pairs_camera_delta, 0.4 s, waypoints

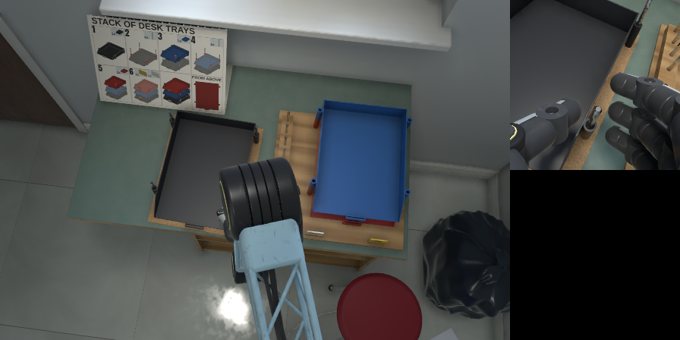R -38 88 1452, -9 -51 85, 97 -24 -4, 26, tips 0 -25 176, 30 23 178, 0 24 178, -30 23 178. Camera 1522, 0 -34 -94

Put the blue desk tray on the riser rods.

position x=+39 y=-28 z=-45 rotation rx=+0.0 ry=+0.2 rz=+1.8 grip=+2 thumb thumb_x=+0 thumb_y=-1 thumb_z=+0 index index_x=+0 index_y=+1 index_z=+0 middle middle_x=+0 middle_y=+1 middle_z=+0 ring ring_x=+0 ring_y=+1 ring_z=+0
